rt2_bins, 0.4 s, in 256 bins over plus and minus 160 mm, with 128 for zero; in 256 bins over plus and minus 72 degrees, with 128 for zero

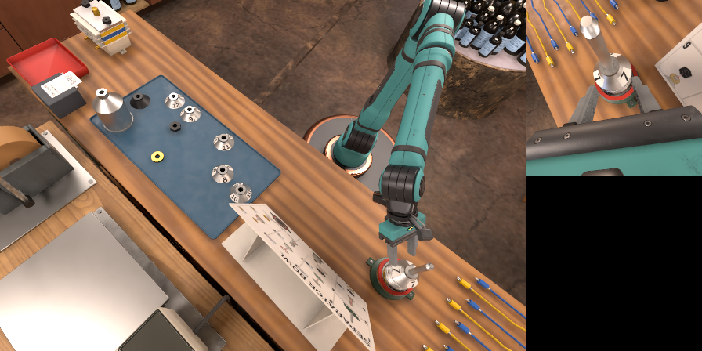R 506 476 137, 7 65 -76, 99 -11 0, 54. Base. Camera 960 377 874, -31 -35 -88, -84 53 8

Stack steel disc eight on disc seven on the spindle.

0 147 54 122 128 128 128 129 128 128 128
